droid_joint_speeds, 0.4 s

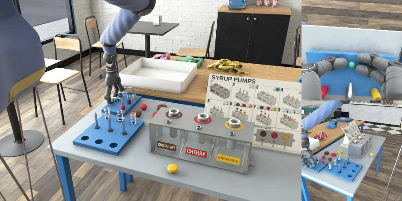R joints 75 13 -115 61 -58 0 149, 861 -77 21, -1 0 -100, 99 -14 -1, 23, tips 0 -24 159, 15 22 160, -15 22 160. Torso joints 927. Base. Camera -485 -648 727, 87 23 -44, 24 -97 -2

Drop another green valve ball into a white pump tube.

[0.00, 0.00, 0.00, 0.00, 0.00, 0.00, -0.02, 0.92, 0.000, 0.010, 0.001, 0.000, -0.014, -0.001, 0.000, -0.018, -0.001, 0.000, 0.000, 0.000, 0.000]
